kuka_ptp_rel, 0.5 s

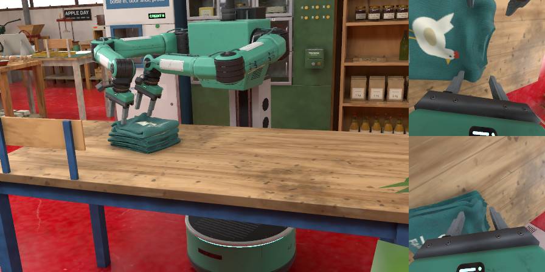R joints 91 27 -96 90 -96 101 63, 619 -164 120, -3 -31 -95, -1 -95 31, 60. L joints 84 6 -90 103 76 -73 97, 475 -162 120, 10 -32 -94, -1 -95 32, 60. Torso joints 596. Base. Camera 1764 1129 532, -76 -58 -29, -59 80 -5

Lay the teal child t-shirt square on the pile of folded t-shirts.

R: PTP_REL {A1 -0.38, A2 1.91, A3 2.24, A4 1.02, A5 1.43, A6 -2.35, A7 -0.82}
R: GRIP(50.1)
L: PTP_REL {A1 2.16, A2 -2.13, A3 -0.28, A4 -1.94, A5 3.15, A6 -4.74, A7 -0.39}
L: GRIP(54.4)
